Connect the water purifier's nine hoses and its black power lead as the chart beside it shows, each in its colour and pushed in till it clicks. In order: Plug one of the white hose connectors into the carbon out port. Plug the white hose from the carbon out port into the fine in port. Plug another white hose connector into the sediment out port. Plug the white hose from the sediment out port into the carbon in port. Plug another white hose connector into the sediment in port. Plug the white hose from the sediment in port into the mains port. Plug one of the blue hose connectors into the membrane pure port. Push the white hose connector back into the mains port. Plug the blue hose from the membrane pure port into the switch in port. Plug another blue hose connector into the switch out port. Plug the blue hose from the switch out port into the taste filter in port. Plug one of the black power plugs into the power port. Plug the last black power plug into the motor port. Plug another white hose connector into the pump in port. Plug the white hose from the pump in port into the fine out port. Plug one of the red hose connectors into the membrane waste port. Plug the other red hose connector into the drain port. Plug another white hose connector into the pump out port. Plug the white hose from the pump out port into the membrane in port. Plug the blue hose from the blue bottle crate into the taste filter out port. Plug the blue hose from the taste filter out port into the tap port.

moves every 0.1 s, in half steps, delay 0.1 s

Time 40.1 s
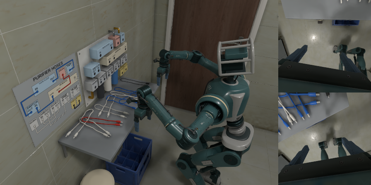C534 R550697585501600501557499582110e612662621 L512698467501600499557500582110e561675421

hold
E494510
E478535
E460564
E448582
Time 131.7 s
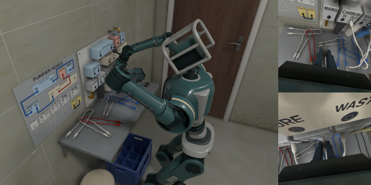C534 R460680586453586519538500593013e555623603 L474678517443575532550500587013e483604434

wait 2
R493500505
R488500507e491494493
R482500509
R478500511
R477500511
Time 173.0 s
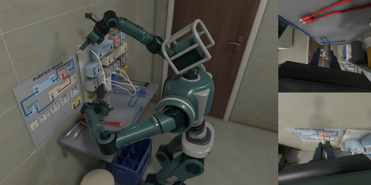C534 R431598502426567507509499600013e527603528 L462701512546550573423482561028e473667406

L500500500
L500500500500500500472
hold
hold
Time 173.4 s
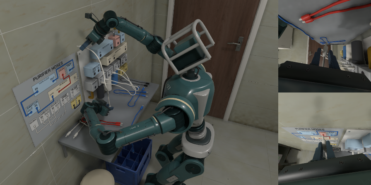C534 R431598502426567507509499600013e527603528 L462701512546550573423482561016e473666406

hold
hold
hold
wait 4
R507514512499502498500 L504498499497504503500
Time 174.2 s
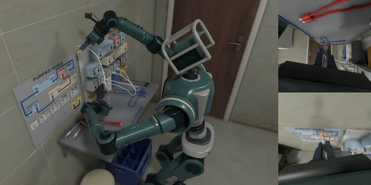C534 R431598502426567507509499600013e527603528 L462701512546550573423482561013e473666406

R515528526 L505496496490508506500
R523544542499502496500 L507494495483512511500
R529556551498504494500 L507492495480516514500
R534568558499504492500 L510490492479520517500e487456527
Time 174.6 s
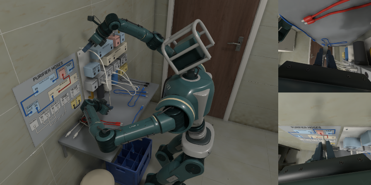C534 R435605508427568508510500599013e527603548 L463700511548559565428483568013e471662409

R538574562499504492500e518512598 L509490490478522520500
R540576564499504492500 L510488492477522522500
R542578563499504492500 L510488492477522524500
R540578564501504491500 L507488491480522525500
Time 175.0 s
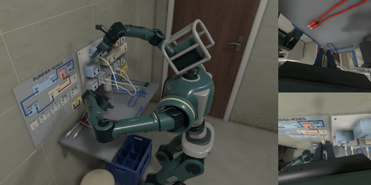C534 R443621521431571509514501599013e531607569 L465698509546575547442486580013e469652415

R539576566501506491500 L507488491482524524500
R539576564499506492500e532526569 L505486491483524526500
R540576564497504493500 L505486491483522528500
R540576564499504492500 L505486491485522527500
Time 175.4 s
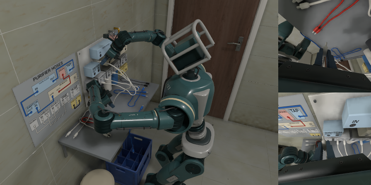C534 R450636533434575511517500599013e535611581 L466696507539587530458487590013e468647419

R539576564499504492500 L503486492487524527500
R539576564499504492500 L504486494488524529500
R541576565500504494500e545534553 L504484494490522530500
R541576565500506494500 L504484494490522530500
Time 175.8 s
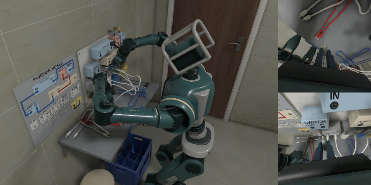C534 R460654549439578512520500598013e546621597 L467693506520597514479490597013e469638424

R540574564497506493500 L502484495492524529500
R539576564497504493500 L501484497494524528500
R533574562499504492500 L503484497495524530500
R512566558500504494500 L503482497497524531500
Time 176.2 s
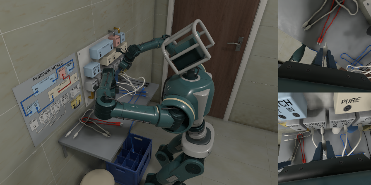C534 R467669561443581513523501597013e553628605 L468690505503600508496492600013e469634425

R490554549500504494500 L501482497499524530500
R474536536e494512502 L501482497499524530500e509472496
R471518520e488502496 L502484499501524530500e510472494
R480508508500500500500 L502482499503524529500
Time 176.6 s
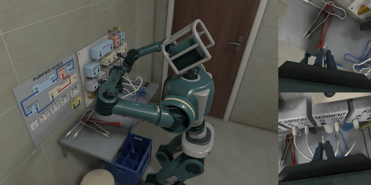C534 R466680572447583514526500597013e556634608 L468686504481598508515495599013e471628425

R488504503 L502480499505524528500
R494500502 L503480501505524528500
L503480503507524529500
L505482502509522527500
